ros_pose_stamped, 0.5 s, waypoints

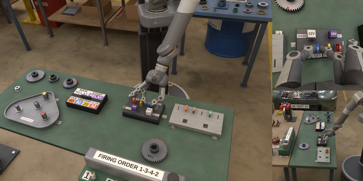R 578 -142 63, 40 -41 -82, -55 -82 14, 4, tips 0 -14 175, 30 102 174, 0 13 179, -30 95 176. Base. Camera 1395 -250 914, -73 4 -68, 12 99 -7
pose: {position: {x: 0.5777, y: -0.1416, z: 0.0629}, orientation: {x: 0.918, y: -0.256, z: 0.261, w: 0.152}}
gripper: {position: 0.0041}
thumb: {thumb_x: 0.0000, thumb_y: -0.0143, thumb_z: 0.1747}
index: {index_x: 0.0303, index_y: 0.1017, index_z: 0.1743}
middle: {middle_x: 0.0000, middle_y: 0.0131, middle_z: 0.1785}
ring: {ring_x: -0.0303, ring_y: 0.0947, ring_z: 0.1765}
base: {forward: 0.0000, left: 0.0000, turn_left: 0.000}

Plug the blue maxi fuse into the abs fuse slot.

pose: {position: {x: 0.5773, y: -0.1424, z: 0.0629}, orientation: {x: 0.918, y: -0.256, z: 0.260, w: 0.152}}
gripper: {position: 0.0123}
thumb: {thumb_x: 0.0000, thumb_y: -0.0178, thumb_z: 0.1741}
index: {index_x: 0.0303, index_y: 0.1065, index_z: 0.1717}
middle: {middle_x: 0.0000, middle_y: 0.0176, middle_z: 0.1782}
ring: {ring_x: -0.0303, ring_y: 0.0997, ring_z: 0.1735}
base: {forward: 0.0001, left: 0.0000, turn_left: 0.000}
